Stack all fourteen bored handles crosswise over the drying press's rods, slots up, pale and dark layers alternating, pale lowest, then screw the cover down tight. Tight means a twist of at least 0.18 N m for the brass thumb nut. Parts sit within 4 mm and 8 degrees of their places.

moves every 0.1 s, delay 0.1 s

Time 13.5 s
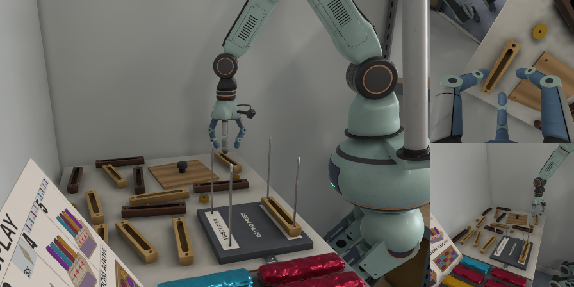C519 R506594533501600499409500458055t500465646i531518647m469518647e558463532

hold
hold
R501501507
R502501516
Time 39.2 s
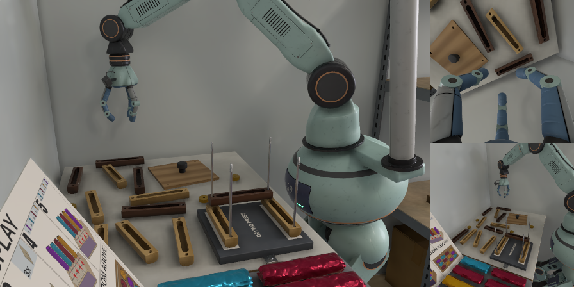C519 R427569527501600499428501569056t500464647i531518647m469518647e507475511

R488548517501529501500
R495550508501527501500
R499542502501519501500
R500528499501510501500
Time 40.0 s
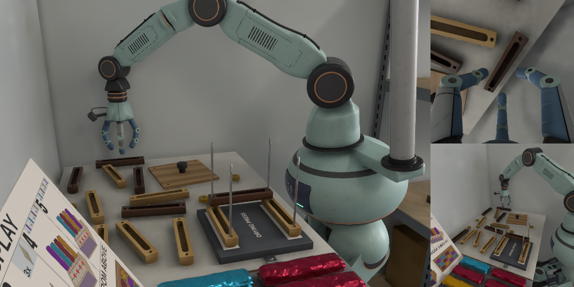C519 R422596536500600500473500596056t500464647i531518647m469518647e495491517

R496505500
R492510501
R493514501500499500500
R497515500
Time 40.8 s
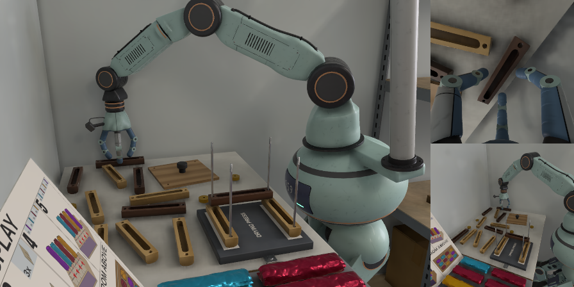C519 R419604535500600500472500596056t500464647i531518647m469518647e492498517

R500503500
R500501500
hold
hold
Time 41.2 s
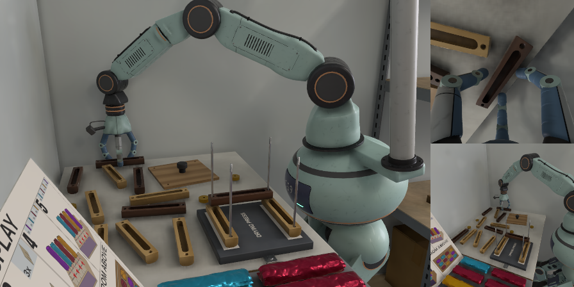C519 R419606536500600500472500596056t500464647i531518647m469518647e491499518

Rt500513500i490495500m510494500
hold
hold
Rt500507500i496497500m505497500
Rt500510498i495495499m506496499
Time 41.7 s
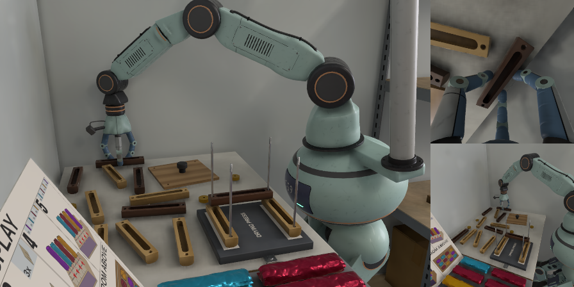C519 R419606535500600500472500596038t500473647i523515647m476514647e491499517

Rt500513497i494493498m507494498
Rt500515495i493491497m507492497
Rt500516493i493489495m507490496
Rt500517491i493487494m506488495
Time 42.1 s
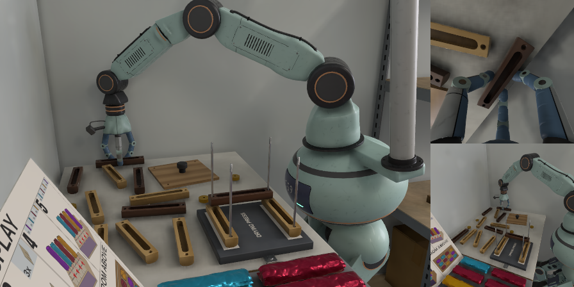C519 R419606536500600500472500596035t500476648i522515647m479515647e491499517

Rt500517490i494486495m505486495
hold
hold
R500486500
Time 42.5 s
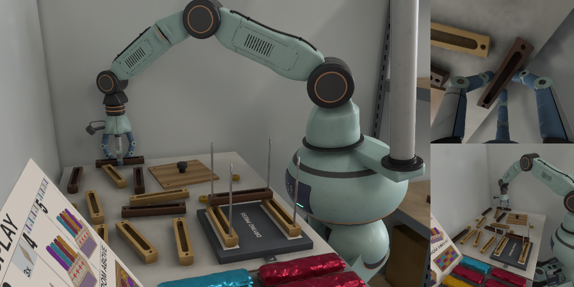C519 R419606536500600500472500596033t500475647i521513646m480513646e491499517

R502472498
R511467487
R522470475
R529474466
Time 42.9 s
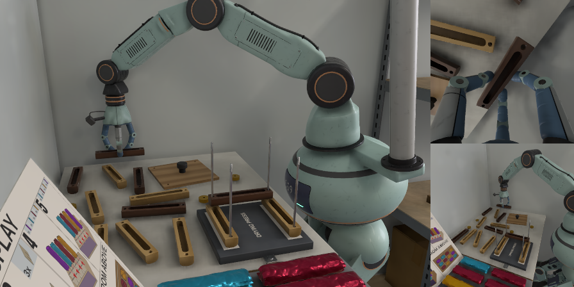C519 R421597533500600500472500596033t500475646i521513646m480513646e495492516

R533479463
R535482461
R534482461
R534481461
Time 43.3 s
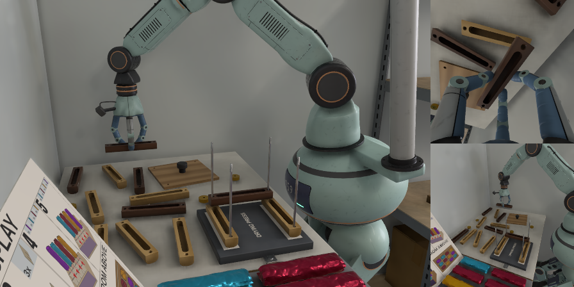C519 R435587518499600500472500596033t500475646i521513646m480513646e506476507

R535481461
R535482461
R534482461
R534482461
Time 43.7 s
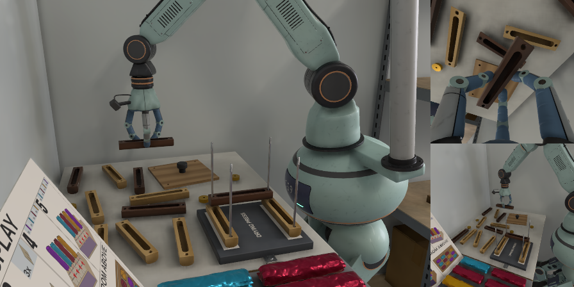C519 R450579501499600500472500596033t500475646i521513646m480513646e520464499

R534481461
R534482462
R533482461
R533482461
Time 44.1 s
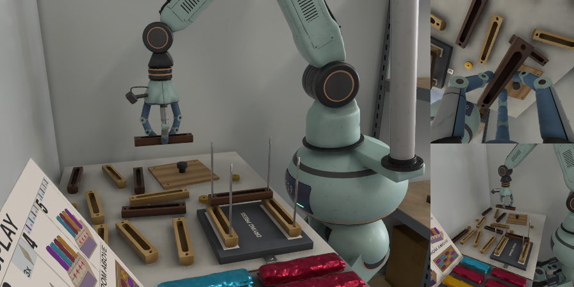C519 R464572487499600500472500596033t500475646i521513646m480513646e534456495

R533482462
R534481461
R534482461
R534482461
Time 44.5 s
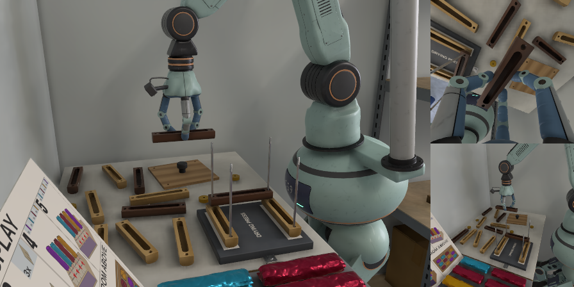C519 R481563468499600500472500596033t500475646i521513646m480513646e547450494

R533482461
R533481460
R533482461500500499500
R534482460
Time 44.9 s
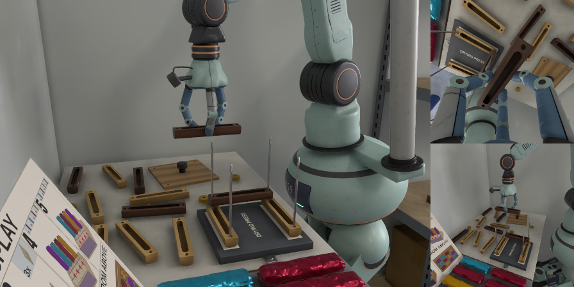C519 R496556452499600500472500596033t500475646i521513646m480513646e556448495

R533482460
R533483461
R533486461
R531499463
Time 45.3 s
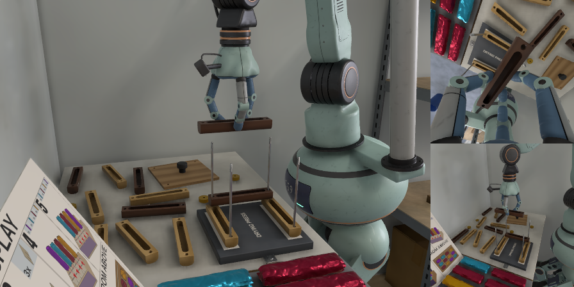C519 R511548435499600500472500596033t500475646i521513646m480513646e559447497

R527513467
R517521478
R507521490
R502513498
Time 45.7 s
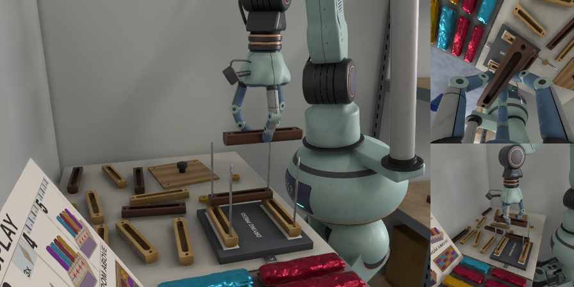C519 R522550423500600500472500596033t500475646i521513646m480513646e556448491

R500504500
R500500500500501500500
hold
hold
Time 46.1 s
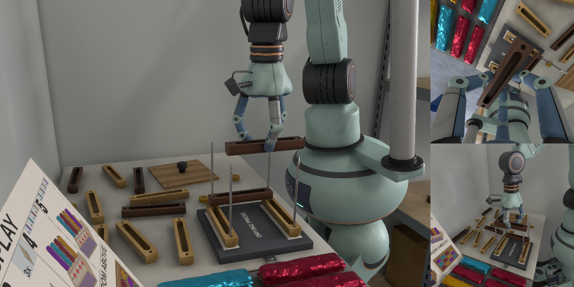C519 R523555422500600500472500596033t500475646i521513646m480513646e555449489

R500502497500499500500
R500504494501499500500
R500505493
R500504494
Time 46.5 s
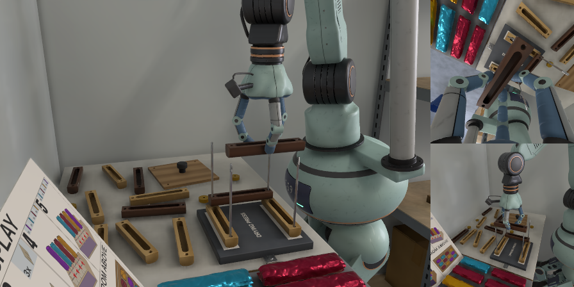C519 R523556420500600501472499596033t500475646i521513646m480513646e555449488

R500503497
R500503499
R500504500
R500505500
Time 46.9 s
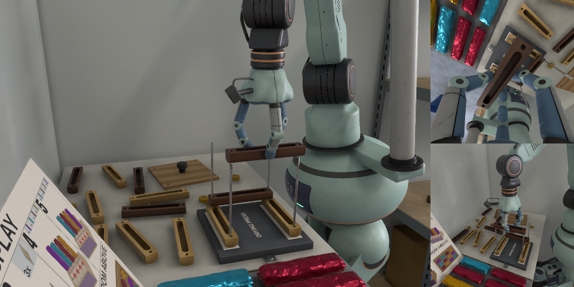C519 R523557419500600501472499596033t500475646i521513646m480513646e554450486

R500507500
R500509500
R500514501
R500520501
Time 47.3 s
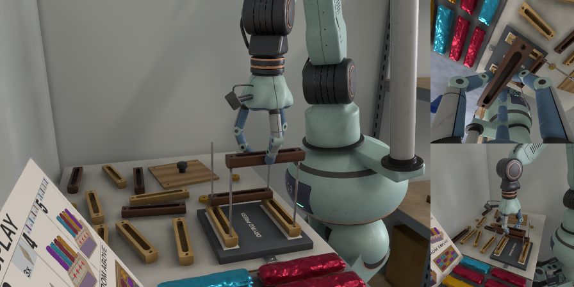C519 R523560419500600501472499596033t500475646i521513646m480513646e553450484

R500528500
R500536500
R500541500
R500542500
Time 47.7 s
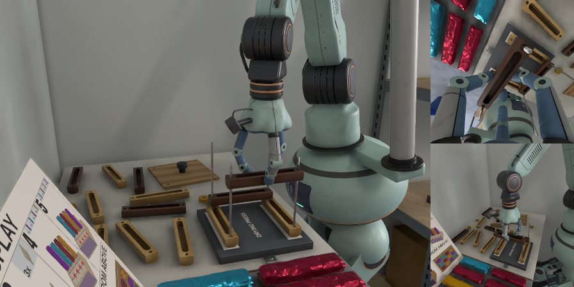C519 R523573419500600501472499596033t500475646i521513646m480513646e549453478

R500540501
R501537501
R501529500
R500521500
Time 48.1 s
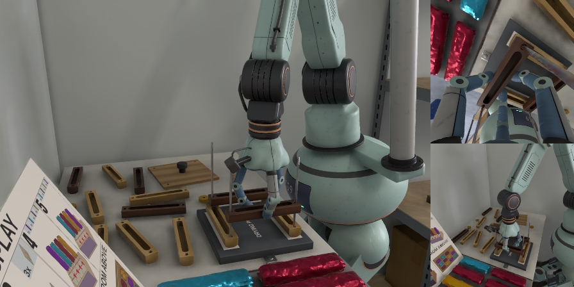C519 R523590419500600501472499596033t500475646i521513646m480513646e543459467

R500512501
R500506500
hold
R500500500
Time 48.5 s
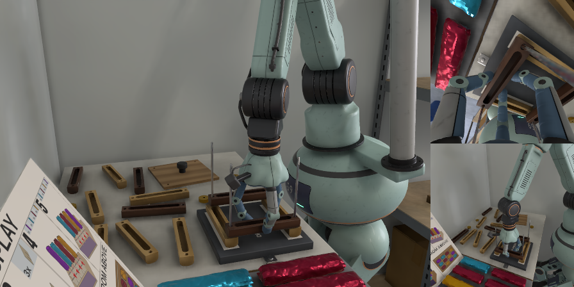C519 R523597419500600501472499596033t500475646i521513646m480513646e541462463

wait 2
Rt500501500i500499500m499500500
Rt500501500i499500500m501500500
Rt500498500i502501500m498501500
R500498500t500497500i504501500m496501500
R500487500t500491500i510504500m490504500
R500473500t500490500i510504500m490504500
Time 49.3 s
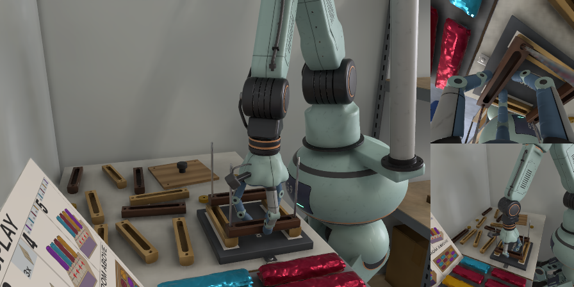C519 R523596419500600501472499596039t500471647i523514647m477515647e541462463

R500459500t500494500i507503500m493503500
R500449500t500499500i503501500m497501500
R499446500501496500500
R497447502501492500500
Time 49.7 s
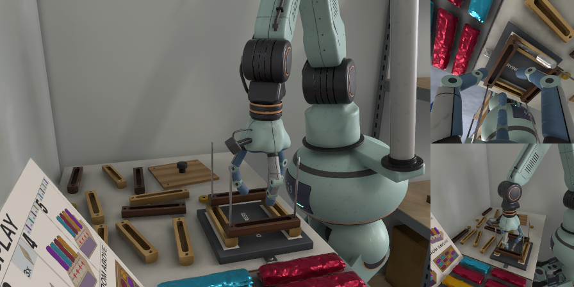C519 R523580419500600501472499596056t500463647i531518647m469518647e547455474

R488451509500488499500
R479458518500484499500
R470471526500482499500
R463483532500482500500
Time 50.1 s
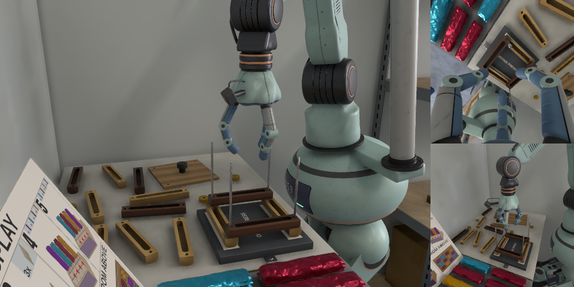C519 R517557425500600500453500588055t500465647i531518647m469518647e553450487

R460495534501482500500
R459502535501482500500
R458505536500482500500
R459506536500482500500
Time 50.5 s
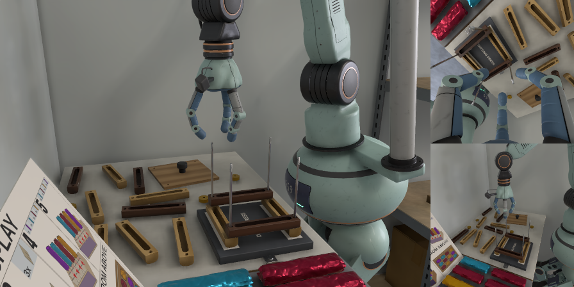C519 R499555439501600501431500572055t500465647i531518647m469518647e553449491

R459507536500482501500
R459507535500482501500
R459507535501482501500
R459507535501482501500
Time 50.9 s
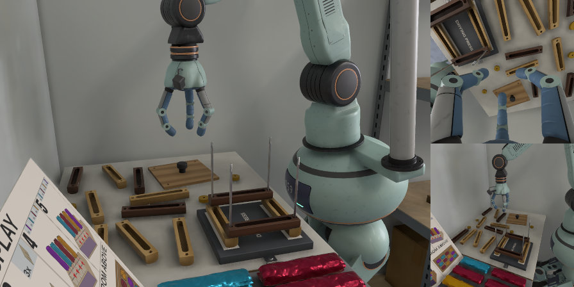C519 R481557455501600500414500551055t500465647i531518647m469518647e547451491

R460508535500482500500
R459508536500482500500
R458507536500482501500
R459506535500482501500
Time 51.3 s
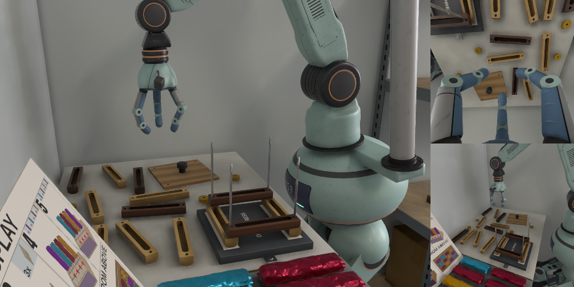C519 R463560470501600500404501527055t500465647i531518647m469518647e537455491

R459507536500482501500
R459507535500482501500
R460508535500482501500
R460510535501482501500
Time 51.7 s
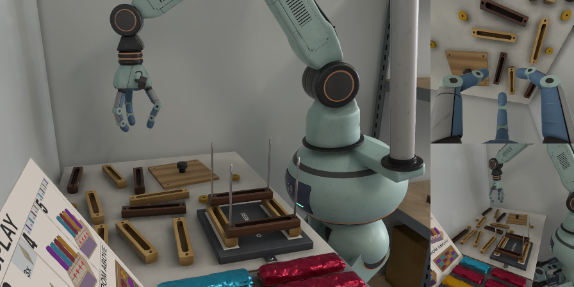C519 R445563485500600500400500500055t500465647i531518647m469518647e524461494

R460515535501482501500
R463522532500482500500
R470532526500482500500
R477541520500482501500
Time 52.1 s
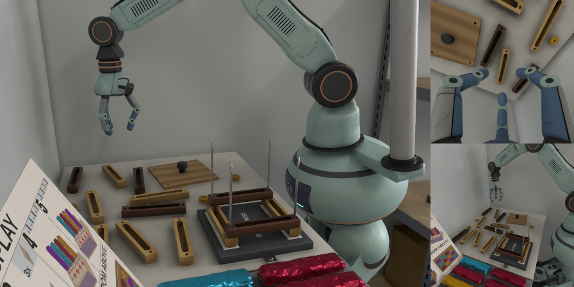C519 R428571500501600500404501473055t500465647i531518647m469518647e509473499

R486548512500483501500
R494549505500484501500
R498540501500489501500
R500526499500494501500
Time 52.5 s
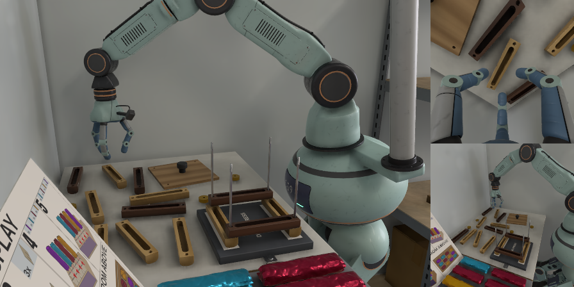C519 R423591504501600500414501450055t500465647i531518647m469518647e499485502

R501513499
hold
hold
hold
R497505500
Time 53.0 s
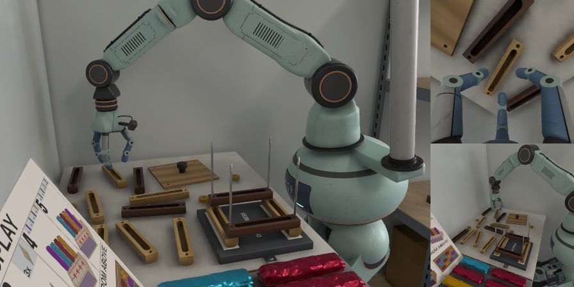C519 R423596504500600500415500447055t500465647i531518647m469518647e497488502

R493510500500499500500
R494514500
R497515500
R500515500
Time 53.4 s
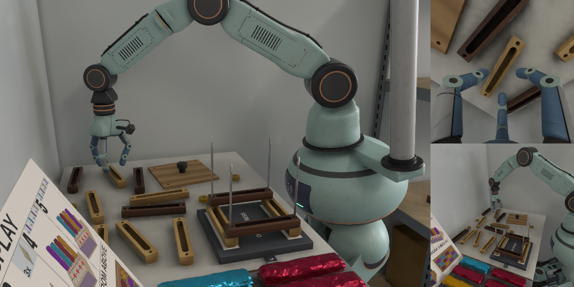C519 R421599504500600500416500446055t500465647i531518647m469518647e494491502

R500514500
R500511500
R500507500
R500503500
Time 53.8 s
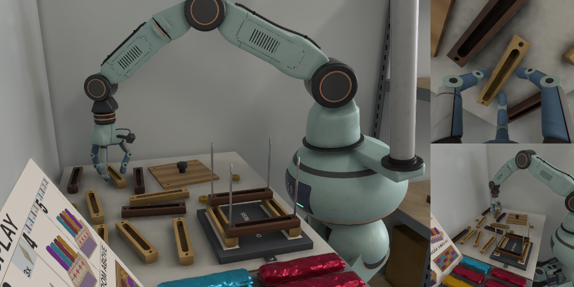C519 R420605504500600500416500446055t500465647i531518647m469518647e492494502

hold
hold
hold
Rt500513500i490495500m510494500
hold
